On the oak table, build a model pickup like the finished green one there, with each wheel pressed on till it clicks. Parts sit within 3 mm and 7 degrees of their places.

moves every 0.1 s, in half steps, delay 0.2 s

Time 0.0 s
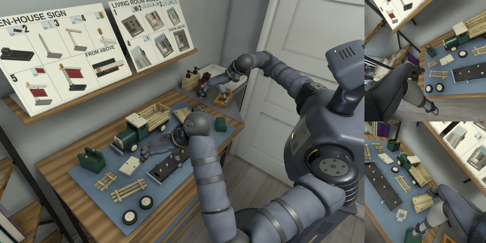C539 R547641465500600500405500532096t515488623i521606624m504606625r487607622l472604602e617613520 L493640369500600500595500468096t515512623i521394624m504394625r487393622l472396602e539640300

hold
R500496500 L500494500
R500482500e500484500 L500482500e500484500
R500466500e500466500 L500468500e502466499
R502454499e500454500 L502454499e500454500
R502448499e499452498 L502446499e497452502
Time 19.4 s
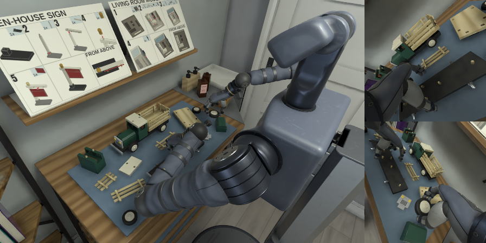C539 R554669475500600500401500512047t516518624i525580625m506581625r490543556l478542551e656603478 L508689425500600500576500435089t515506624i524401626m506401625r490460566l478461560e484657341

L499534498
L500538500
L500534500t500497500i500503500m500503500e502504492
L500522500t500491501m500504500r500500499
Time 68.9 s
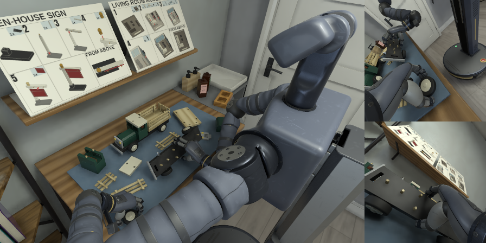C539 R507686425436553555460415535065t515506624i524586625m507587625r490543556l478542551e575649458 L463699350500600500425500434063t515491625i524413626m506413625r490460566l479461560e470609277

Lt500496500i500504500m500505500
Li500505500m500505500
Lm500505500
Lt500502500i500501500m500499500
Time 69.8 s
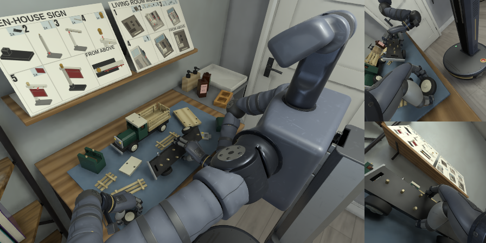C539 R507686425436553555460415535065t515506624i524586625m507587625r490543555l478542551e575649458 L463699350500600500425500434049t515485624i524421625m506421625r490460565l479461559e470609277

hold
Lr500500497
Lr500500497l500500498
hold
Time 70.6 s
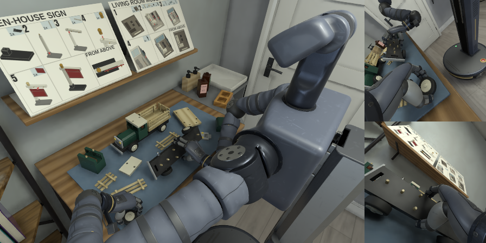C539 R507686425436553555460415535065t515506624i524586625m507587625r490543555l478542551e575649458 L463699350500600500425500434047t515484624i524422625m506421625r490460559l479461553e470609277

L501444509494496499500r499499499l500499499
L503430515491492497500
L506422527488488493500
L508420538486486493500r500498499l500499500
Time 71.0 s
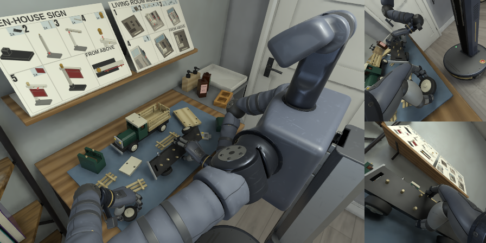C539 R507686425436553555460415535065t515506624i523586625m507587625r490543555l478542551e575649458 L463691351500600498426499433047t515484624i524422625m506421625r490459557l479460551e471607275

L510424548483486492500
L514430558483486492500
L516438568484484489500
L517448575484484489500e464496566
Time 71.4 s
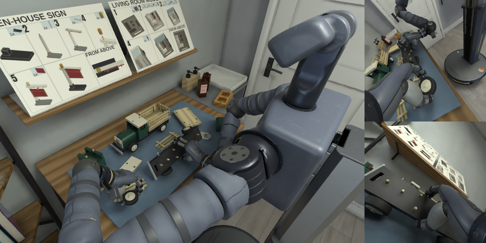C539 R507686425436553555460415535065t515506624i523586625m507587625r490543555l478542551e575649458 L465674358506599488432495426047t515484624i524422625m506421625r490458556l478458551e469605278

L517458582484484489500e463496576
L518466586484484489500
L520478590485484488500
L521486591486484490500
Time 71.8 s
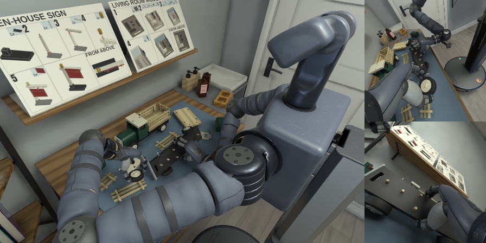C539 R507686425436553555460415535065t515506624i523587625m507587625r490543555l478542551e575649458 L469662373515596477441490420047t515484624i524422625m506421625r490457556l478458551e462605291

L523496590486484490500
Rt505551486m498475494 L521504591487484487500
L520516590487484487500
L519526585487484487500e501516590
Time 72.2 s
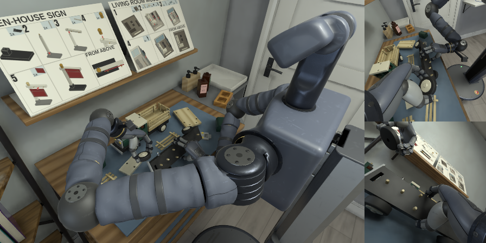C539 R507686425436553555460415535065t515506624i523586625m507587625r490543556l478542551e575649458 L473659393527591469450486415047t515484624i524422625m506421625r490457556l478458551e457607311

L520534571489486490500e506518572
L519538552493488493500e508520552
L518538524497492495500e506522524
L514534503e503516505
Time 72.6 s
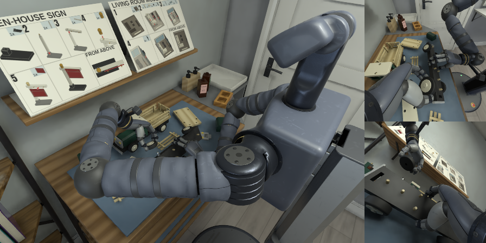C539 R507686425436553555459415535065t515506624i523586625m506587625r490543555l478542551e575649458 L478664411539585464458481411047t515484624i524422625m506421625r490457556l478458551e457611330

L511524495
L508516495500500500500
hold
hold
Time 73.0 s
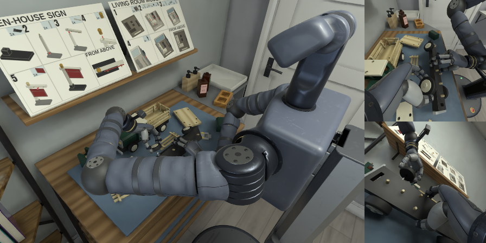C539 R507686425436553555459415535065t515506624i523587625m505587625r490543555l478542551e575649458 L481671413542583464461481410047t515484624i524422625m506421625r490457556l478458551e458614333

hold
L502502499
L502504499
L502506496
L502508496501498497500
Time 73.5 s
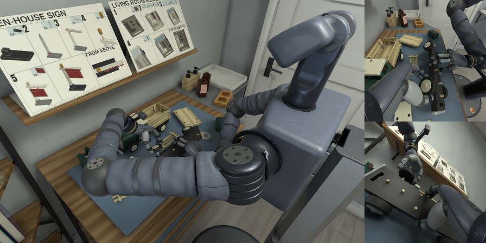C539 R507686425436553555459415535065t515506624i523587625m505587625r490543555l478542551e575649458 L482672413542583463461481410047t515484624i524422625m506421625r490457556l478458551e458615333

L505508497
L505508497500500500500
L505508497
L503508498
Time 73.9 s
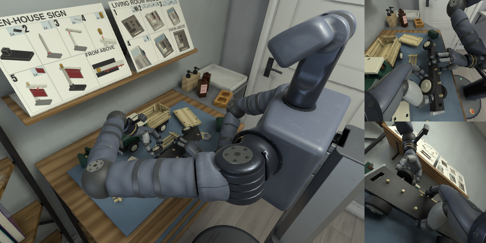C539 R507686425436553555459415535065t515506624i523587625m505587625r490543555l478542551e575649458 L483674412544582464461481410047t515484624i524422625m506421625r490457556l478458551e458616332

L502508496
L504510495
L505510497
L505510497
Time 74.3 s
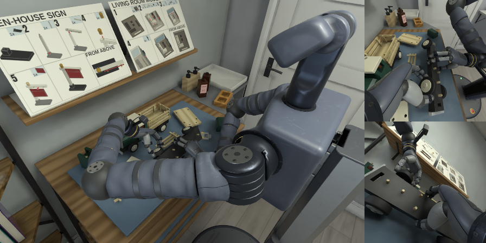C539 R507686425436553555459415535065t515506624i523587625m505587625r490543555l478542551e575649458 L483675411543583464461481410047t515484624i524422625m506421625r490457556l478458551e458617331

L507514496
L507516493
L507518493t506453482m500524493
L507522493
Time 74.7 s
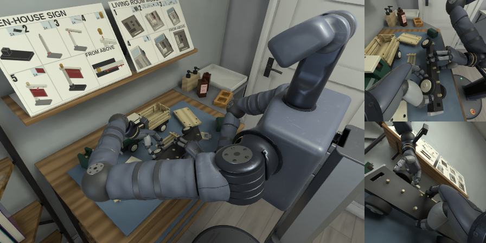C539 R507686425436553555459415534065t515506624i523587625m505587625r490543555l478542551e575649458 L484676411543583464461481410047t515484624i524422625m506422625r490457556l478458551e458617330

L509522492
hold
hold
hold
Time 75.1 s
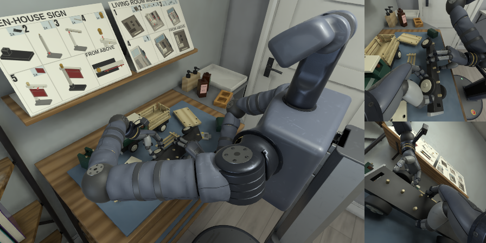C539 R507686425435553555460415534065t515506624i523587625m505587625r490543555l478542551e575649458 L484676411543583465461482410047t516485625i524422625m506423625r490457556l478458551e458617330

L506516494
L503510498
L502506499500500500500
L500500500
L499498503
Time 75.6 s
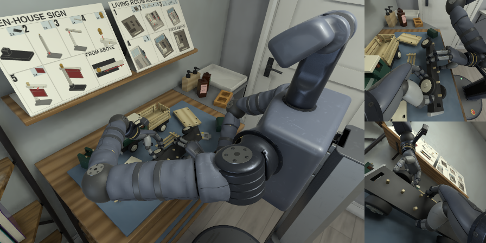C539 R507686425435553555460415534065t515506624i523587625m505587625r490543555l478542551e575649458 L484676411543583465461482410047t516485625i524423625m506423625r490457556l478458551e458618330

L498496504
hold
hold
hold
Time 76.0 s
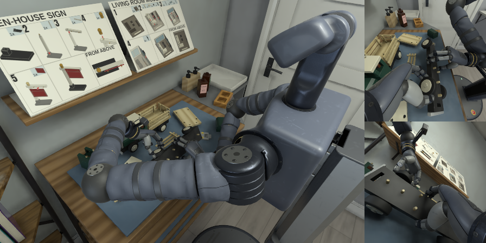C539 R507686425436553555459415535065t515506624i523587625m505587625r490543556l478542551e575649458 L484676411544583465461482410047t516484625i524422625m506422625r490457556l478458551e458618330

L502500499
L503502498t503463489i498519496m500519494
Lt501487498i499506499m500507499
L502504499t500501500i500499500m500499500
Lt500502500i500498500m500498500
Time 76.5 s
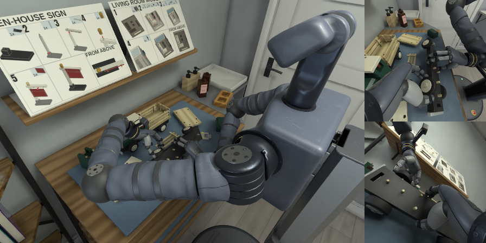C539 R507686425436553555460415535065t515506624i523587625m505587625r490543555l478542551e575649458 L484676411543583465461482409047t516485625i524422625m506422625r490457556l478458551e458618330

L502502499t500503500i500497500m500497500
Lt500503500i500496500m500496500
Lt500512499i499488500m500488500r500500503l501502502
Lt500509500i499491500m500490500r500501504l501503503
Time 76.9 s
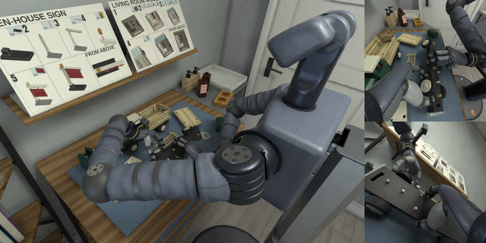C539 R507686425435553555460415534065t515506624i523587625m505587625r490543555l478542551e575649458 L484676411543583465461482410054t516488625i524419625m506419625r490457556l478458551e458618330

Lt500505500i500496500m500495500r500502507l500501504
Li500501500m500501500l500501503
Lt500498500r500500503l500500502
Lr500500502l500500502
